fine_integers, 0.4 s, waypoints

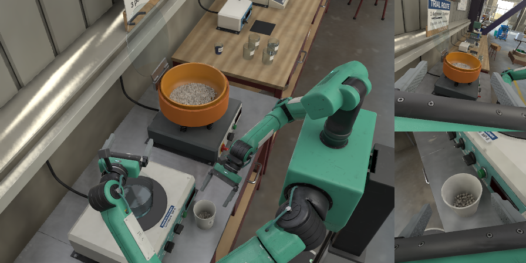R 398 44 134, 23 77 -60, 96 -29 0, 103. L 609 216 558, 21 -97 -9, -98 -21 1, 110. Camera 123 825 1438, 27 -61 -74, -92 -40 -1
39761,4386,13421,-19363,-14388,-9666,10300,60934,21585,55830,14410,-11525,13109,11000

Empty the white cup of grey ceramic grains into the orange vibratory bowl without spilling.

40973,7904,8047,-19365,-14382,-9675,10300,60962,21636,55815,14407,-11533,13116,11000
